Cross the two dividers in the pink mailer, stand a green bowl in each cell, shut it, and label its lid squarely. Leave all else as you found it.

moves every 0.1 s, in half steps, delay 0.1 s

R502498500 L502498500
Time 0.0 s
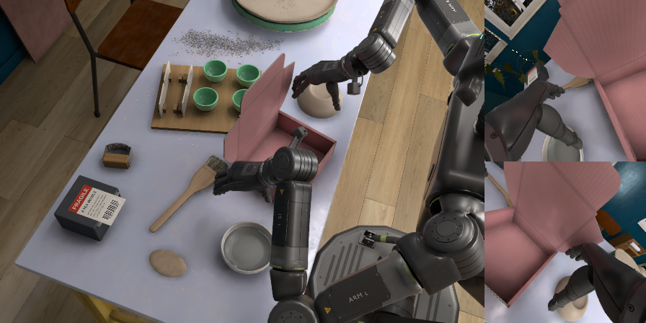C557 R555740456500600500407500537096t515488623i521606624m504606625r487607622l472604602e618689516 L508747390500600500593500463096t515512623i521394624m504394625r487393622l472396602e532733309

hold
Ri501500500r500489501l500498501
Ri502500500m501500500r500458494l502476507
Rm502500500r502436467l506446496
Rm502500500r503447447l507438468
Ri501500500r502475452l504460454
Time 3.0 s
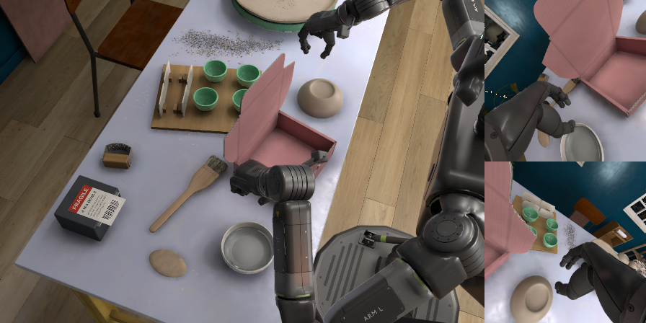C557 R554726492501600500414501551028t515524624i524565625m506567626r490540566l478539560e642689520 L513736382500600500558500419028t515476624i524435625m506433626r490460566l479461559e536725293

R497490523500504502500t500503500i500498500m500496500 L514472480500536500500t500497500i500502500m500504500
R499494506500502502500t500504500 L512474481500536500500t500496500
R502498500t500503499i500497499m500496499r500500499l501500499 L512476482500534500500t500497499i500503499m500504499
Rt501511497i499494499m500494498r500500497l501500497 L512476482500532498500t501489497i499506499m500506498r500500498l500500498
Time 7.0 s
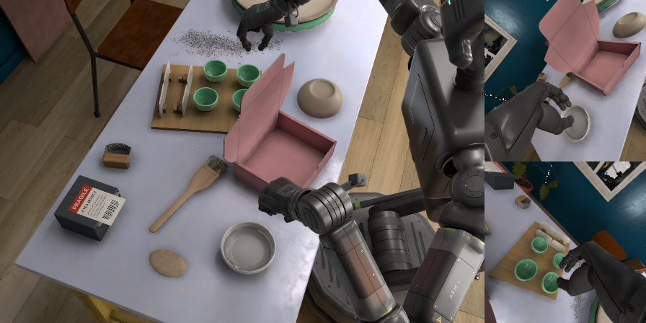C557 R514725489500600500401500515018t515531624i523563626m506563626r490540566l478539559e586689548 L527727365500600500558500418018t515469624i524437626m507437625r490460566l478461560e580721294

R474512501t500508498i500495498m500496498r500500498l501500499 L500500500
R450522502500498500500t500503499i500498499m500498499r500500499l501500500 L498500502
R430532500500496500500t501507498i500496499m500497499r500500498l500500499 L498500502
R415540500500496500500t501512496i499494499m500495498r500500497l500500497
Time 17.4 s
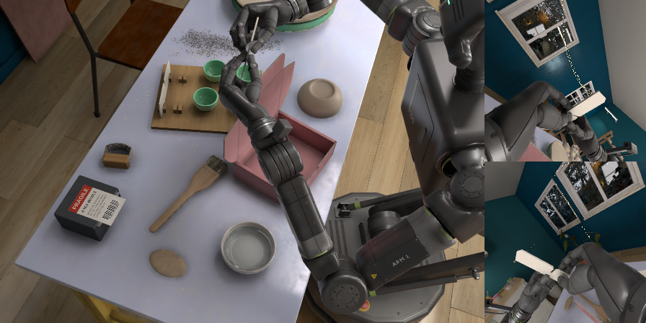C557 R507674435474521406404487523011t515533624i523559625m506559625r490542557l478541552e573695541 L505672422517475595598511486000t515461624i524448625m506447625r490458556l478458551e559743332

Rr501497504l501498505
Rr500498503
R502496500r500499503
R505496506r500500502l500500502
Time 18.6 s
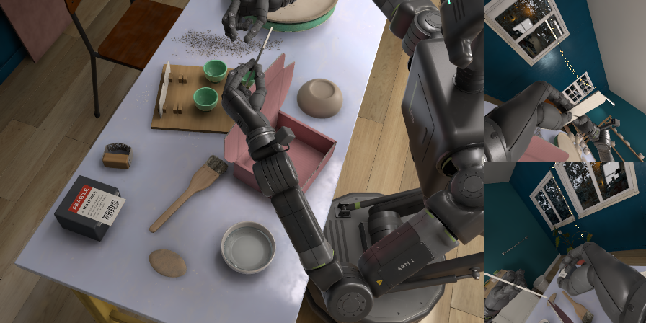C557 R500683452477539411403487520014t515532624i523561626m506561625r490540566l478539560e583694547 L510673415531490595593525472000t515461624i524448625m506447625r490457556l478458551e560740326

R444570553535498492500 L520510463483518528500
R444570553535498492500 L518514466483520528500
R444570553535498492500e479496488 L516516468483520530500
R444568553535498492500 L513522470481518530500
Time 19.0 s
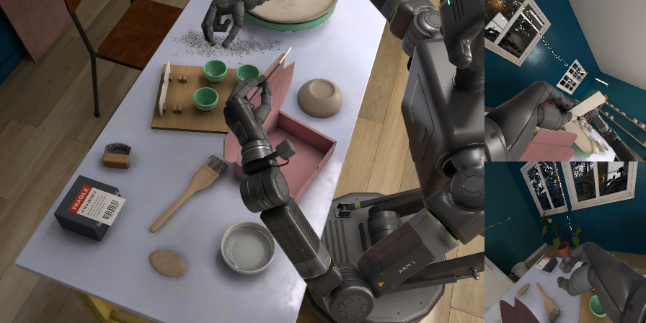C557 R489698463481558421402489516014t515532624i523561626m506561625r490540566l478539560e581695546 L514676408542507590583536458000t515461624i524448625m506447625r490457556l478458551e559739326

R444566553535498492500 L511524471481518528500
R443570551535498492500 L509528471483518528500
R441568551536500494500 L507528473483518528500
R443570551536500494500 L507530475481518528500
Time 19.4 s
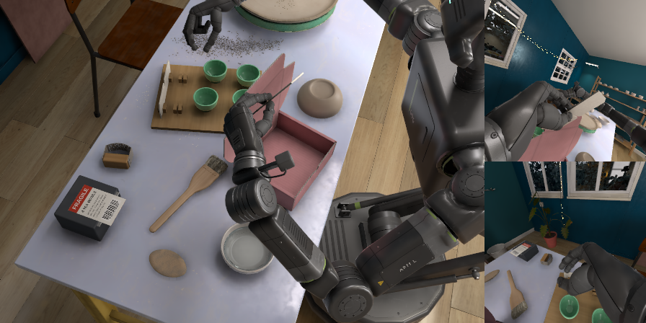C557 R477713475487577438401492511014t515532624i523561626m506561625r490540566l478539560e574694542 L516682402550528582568546443000t515461624i524448625m506447625r490457556l478458551e558736326

R443570551535498492500 L505532475481518528500
R443568551533498492500 L503534477483516528500
R443570551533500492500e449502458 L503536477481516528500
R443570551536500494500 L503536477481518528500
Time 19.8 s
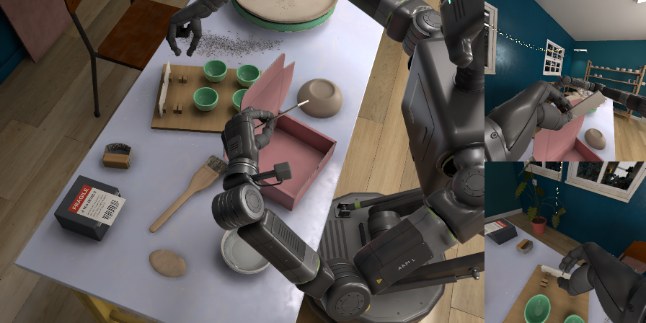C557 R464729487493591459400496508014t515532624i523561626m506561625r490540566l478539560e565696535 L517691396552549570549550429000t515461624i524448625m506447625r490457556l478458551e556733326

R445566549534498494500 L502538480481518528500
R454562540528498495500 L502536482483516528500
R467558530522500495500 L502534482485514526500
R482540516514500498500 L502526486488510519500
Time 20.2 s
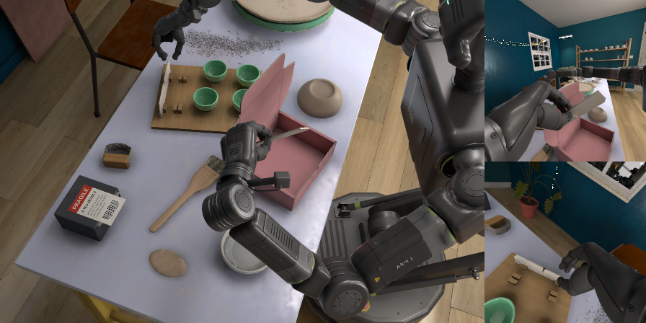C557 R453745498498598480400500506014t515532624i523561626m506561625r490540566l478539560e555698525 L516700392548567556530548417000t515461624i524448625m506447625r490457556l478458551e554730325

R494522505 L503516490491506513500
R500508500
L502500498498502502500
hold
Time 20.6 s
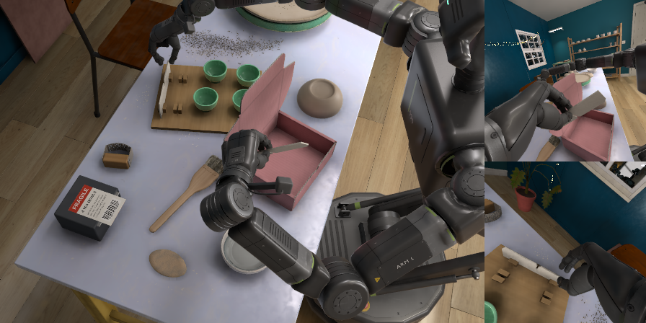C557 R450751501500599486400500506014t515532624i523561626m506561625r490540566l478539560e552701521 L516704389543576549520545413000t515461624i524448625m506447625r490457556l478458551e554729325

hold
hold
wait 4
R502500498
R502506498
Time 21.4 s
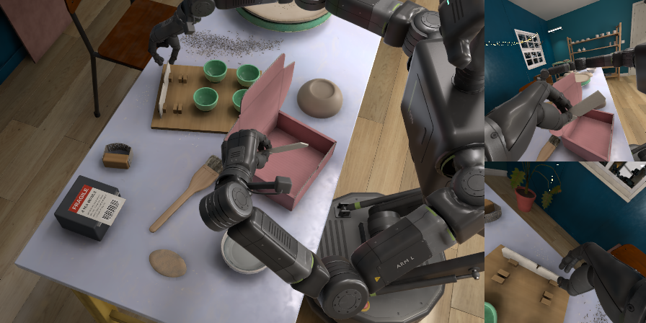C557 R450752500499599486400500506014t515532624i523561626m506561625r490540566l478539560e552701521 L516704389543576549520545413000t515461624i524448625m506447625r490457556l478458551e554728325

R502514500
R502520500
R502524500
R502524498
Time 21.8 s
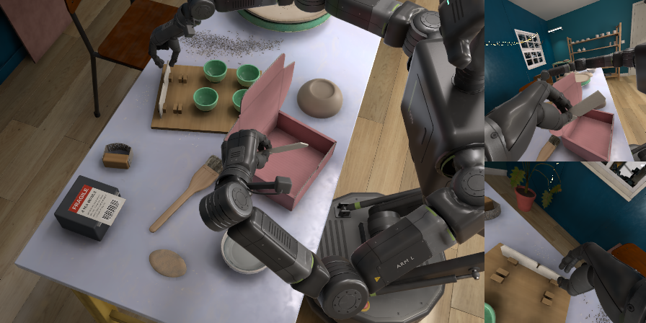C557 R450755501499599486400500506014t515532624i523561626m506561625r490540566l478539560e552702521 L516704389543576549520545413000t515461624i524448625m506447625r490457556l478458551e554728325

R502522498
R502516500t500502500i501497500m500497500
R502508500t500504500i501495500m500495500
R504504500i500494500m500495500
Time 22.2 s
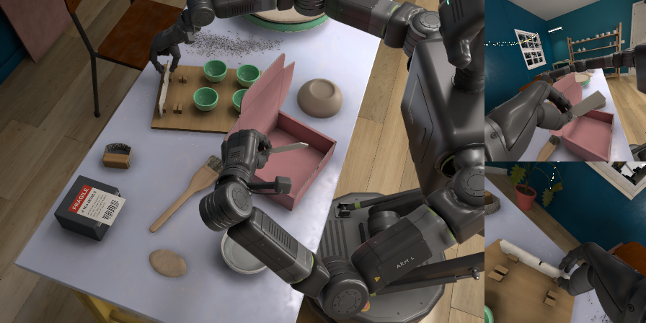C557 R450760501499599486400500506012t515533624i524560626m506560625r490540566l478539560e552705520 L516704389543576549520545413000t515461624i524448625m506447625r490457556l478458551e554728325

Rt500504501i500494500m500495500
R502498500t500503501i500494500m500495500
Rt500504500i500495500m500495500
Rt500506500m500496500
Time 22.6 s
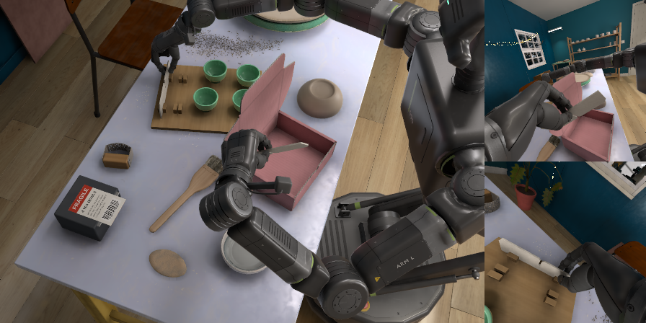C557 R450761501499599486400500506003t515537625i524554626m506554625r490540566l478539560e552705520 L516704389543576549520545413000t515461624i524448625m506447625r490457556l478458551e554728325

Rt500505498i499497499m500499499
Rt501509497i499496498m500497498r500500499l501500498
Rt502513495i498494497m499495497r500500497
Rm499495497l501500497
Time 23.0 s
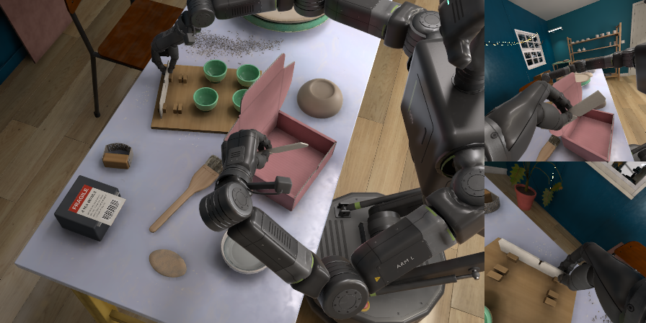C557 R450761500499599486400500506000t515538625i524552626m507553625r490540565l479539559e552705520 L516704389543576549520545413000t515461624i524448625m506447625r490457556l478458551e554728325

Ri498493497m499494497r500500497
Rr500500497l501500497
hold
R502490500t501512496r500500497l500500498 L504502498498502502500
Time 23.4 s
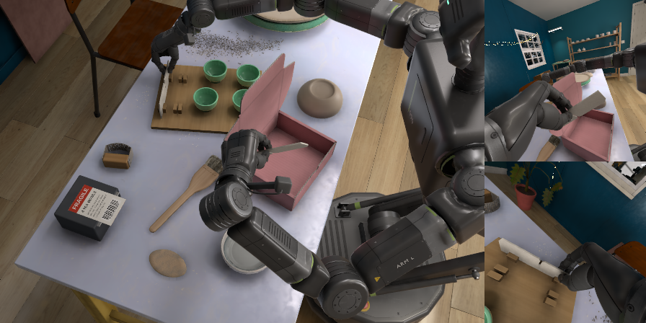C557 R450761500499599486400500506000t515539624i524552625m506552625r490540561l479539555e552705520 L516704389543576549520545413000t515461624i524448625m506447625r490457556l478458551e554728325

R502482500r500500497l500500498e498488498 L503510494495504509500
R504470500e498482500 L505520487492508515500
R504456498r500501498l500501498 L504528481488512519500
R502438498 L504532479487514524500
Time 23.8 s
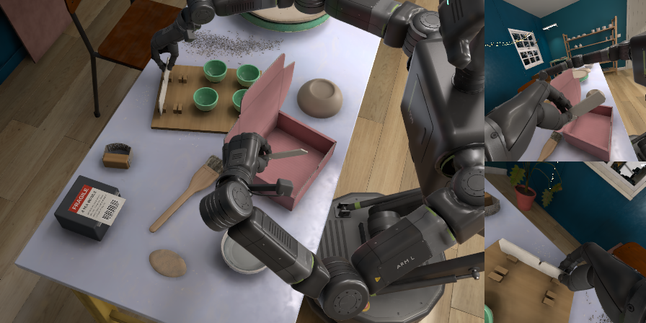C557 R450755501499599486400500506000t515539624i524552625m506552625r490540558l479539553e552702521 L516709387538582542511541410000t515461624i524448625m506447625r490457556l478458551e554728324

R502428498 L504536479485514528500e506488479
R502422498r499501499l500501499 L505538477485516528500e510484469
R504424498 L505538475485516528500e511486473
R504440498 L505538477485516528500e511488475
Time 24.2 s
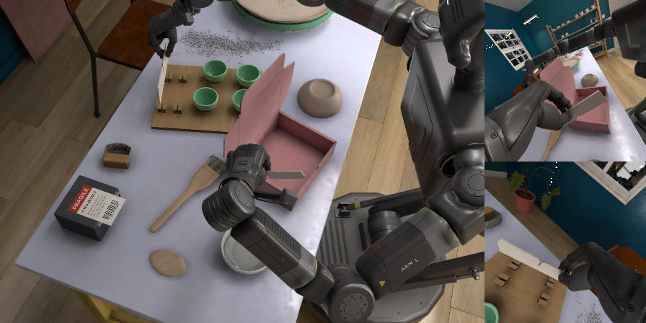C557 R450742501499599486400500506000t515539624i524552625m506552625r490541557l478541552e552697521 L516717382527591530495533406000t515461624i524448625m506447625r490457556l478458551e555726320

R502462500r500501499l500501499 L506538479485514528500e515488472
R502482500 L505540477483514528500e515494476
L505540477483516526500e514500482
L506540479485516524500e513506486
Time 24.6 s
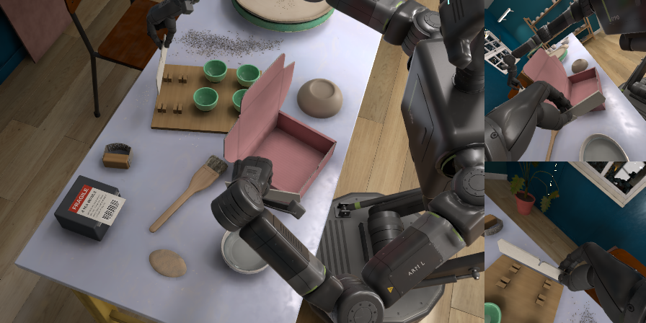C557 R450735500499599486400500506000t515539624i524552625m506552625r490542556l478542551e552693521 L516726377510598517479519404000t515461624i524448625m506447625r490457556l478458551e558724315

L506532481489512523500
L506522485490508517500
L505514489493506511500
hold
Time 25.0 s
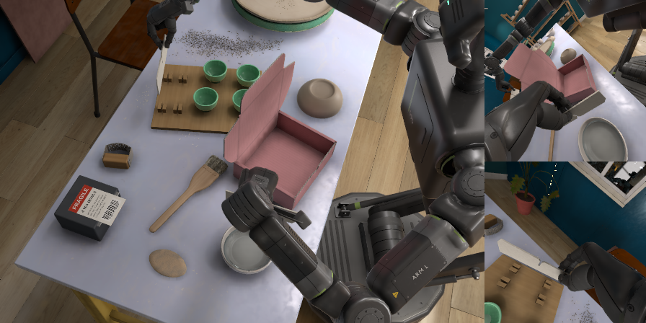C557 R450736500499599486400500506000t515539624i524552625m506552625r490542556l478542551e552693521 L516732373497600509470507405000t515461624i524448626m506447625r490457556l478458551e561725312

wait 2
L502498500
L502498500500500502500
B498501495
B493503482
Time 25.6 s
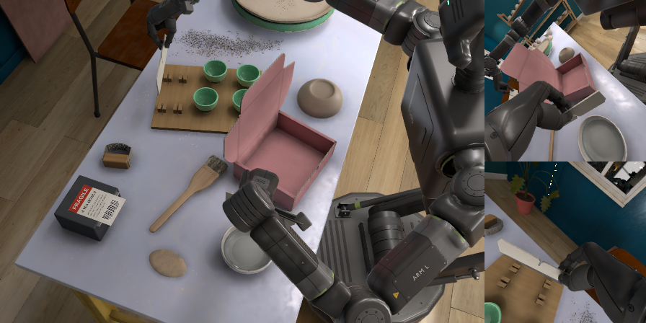C557 R450736500499599486400500506000t515539624i524552625m506552625r490542556l478542551e552693521 L516733373495600508468506405000t515461624i524448626m506447625r490457556l478458551e562726311

B486505463
B479508448
B476509439
B476509439
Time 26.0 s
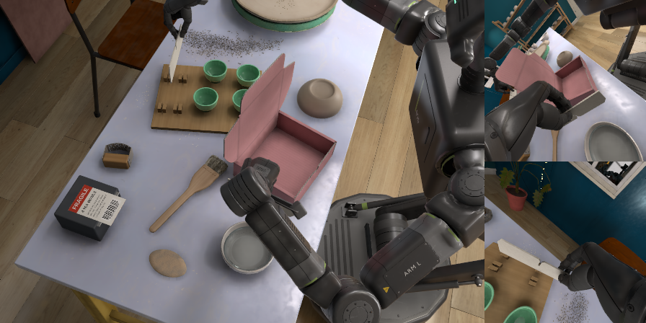C557 R464736515498599486401500515000t515539624i524552625m506552625r490542556l478542551e568693527 L518733383496600509460506409000t515461624i524448625m506447625r490457556l478458551e557726316

B479508447
B485506462
B492503480
hold
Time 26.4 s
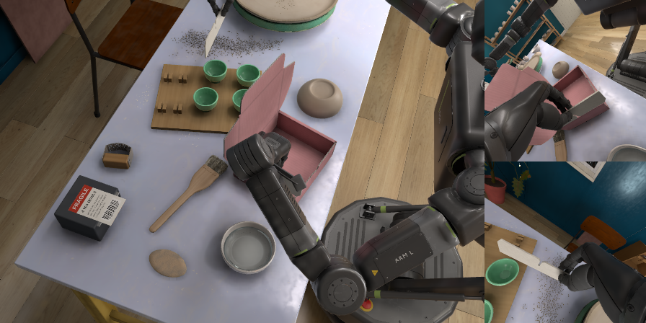C557 R492735538495599487405500531000t514539624i524552625m506552625r490542556l478542551e596694531 L524733398497600509445506417000t515461624i524448626m506447625r490457556l478458551e551725327

hold
hold
L504496498500500500500
L506496497
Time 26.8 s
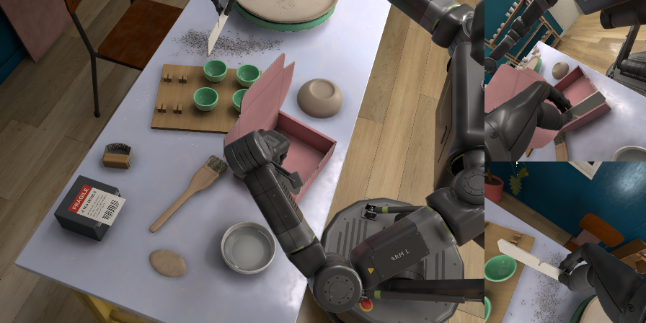C557 R491736538496599487405500531000t515539624i524552625m506552625r490542556l478542551e596694532 L523733398497600509445506417000t515461624i524448626m506447625r490457556l478458551e551726327

hold
hold
hold
R517496494 L500506498
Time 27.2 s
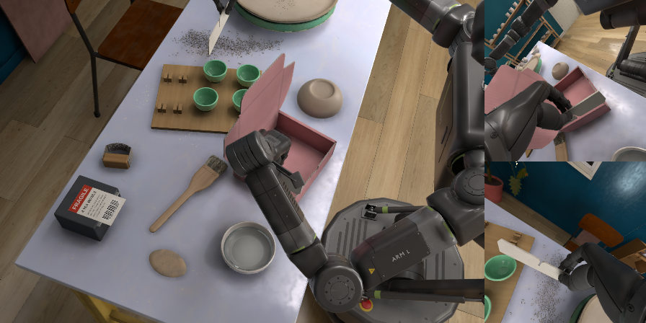C557 R492736538496599487405500531000t515539624i524552625m506552625r490542556l478542551e596693532 L523733398497600509445506417000t515461624i524448626m506447625r490457556l478458551e551725326

R537494488500498500500 L500512496
R566490482 L500516496
R588490474498496500500 L500514496500502500500
R603488468498494498500 L500508498
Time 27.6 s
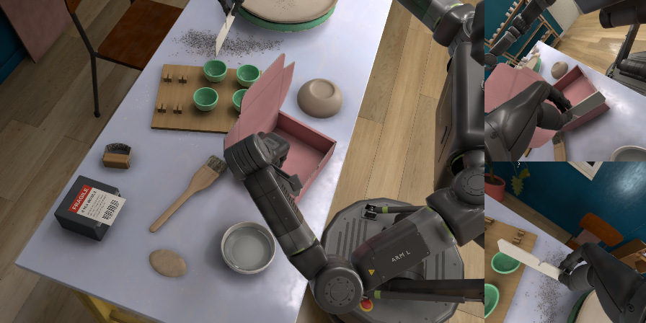C557 R499735536496599487405500531000t515539624i524552625m506552625r490542556l478542551e603693537 L523735398498600509445506417000t515461624i524448625m506447625r490457556l478458551e552727326

R607490464498494498500e589494540
R608490459498496498500
R608490457498496496500
R605492454499496494500
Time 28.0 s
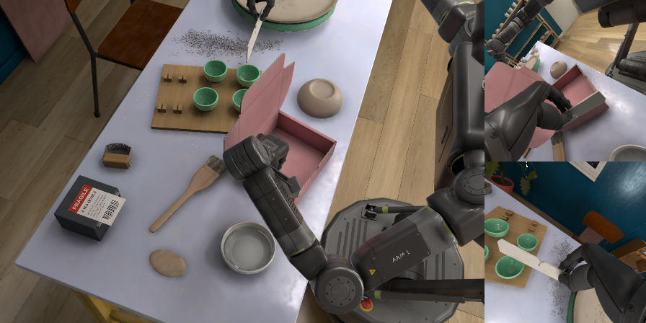C557 R524733528497599486404501527000t515539624i524552625m506552625r490542556l478542551e628693547 L523737398498600509444506417000t515461624i524448625m506447625r490457556l478458551e552727326

R603492448
R598492442499498494500
R593494435499500494500
R582498424499502494500
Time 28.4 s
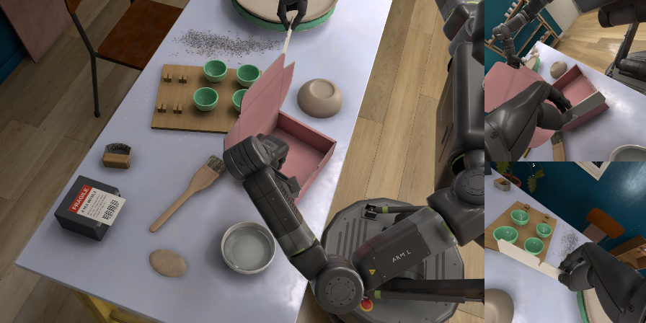C557 R542732518499599486403503526000t515539624i524552625m506552625r490542556l478542551e639694549 L523737398498600509444506417000t515461624i524448626m506447625r490457556l478458551e552727326

R571500413499506492500
R551504403501508492500e470488497
R532508394502510496500e439482493 L500500498
R513510388502512498500e406480485
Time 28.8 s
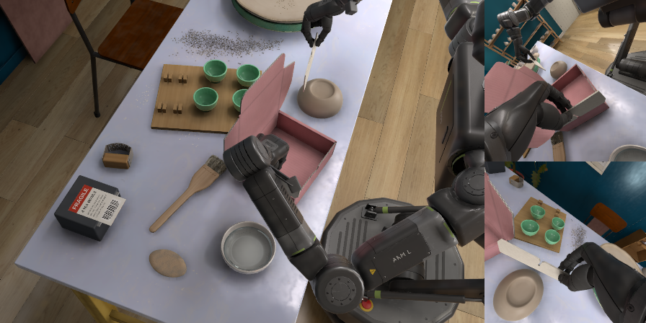C557 R557733501503599486405507530000t514539624i524552625m506552625r490542556l478542551e641693550 L523736398498600509444506417000t515461624i524448625m506447625r490457556l478458551e552727326

R499510385502514498500e378476472 L502498498
R487510387500516500500e364476455
R477512390500516502500
R471512391500516504500
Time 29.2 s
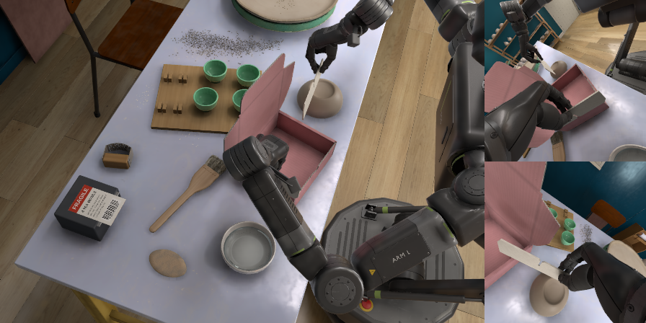C557 R557735478502599487408507539000t514539624i524552625m506552625r490542556l478542551e617689544 L523737398498600509444506417000t515461624i524448626m506447625r490457556l478458551e552727326

R467512391500516504500
R465512391499518506500e381492397
R464512395499516508500
R465512407501514508500
